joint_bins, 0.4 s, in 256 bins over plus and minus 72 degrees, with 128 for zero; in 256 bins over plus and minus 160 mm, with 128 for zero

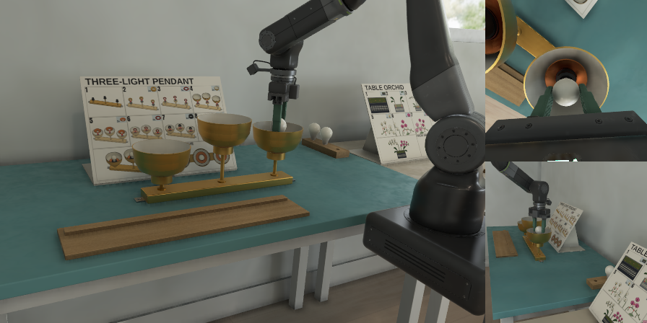R joints -29 30 91 0 59 165, 490 163 167, 0 0 -100, 69 -72 0, 43. Torso joints 379. Base. Camera -500 825 416, 83 -47 -29, -47 -88 6

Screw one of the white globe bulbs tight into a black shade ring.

128 128 128 128 128 128 135 128 128 128 128
